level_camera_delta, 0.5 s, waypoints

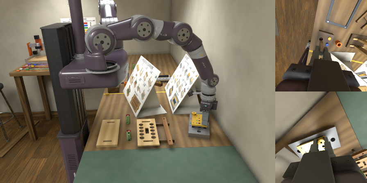R 320 565 939, 0 100 0, -45 0 -89, 24. L -222 470 1595, 0 100 0, 99 0 11, 17. Base. Camera 1488, -1 39 92, 100 3 0

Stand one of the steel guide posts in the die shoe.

R500500499500511500490 L500500500500500500491 B500500500
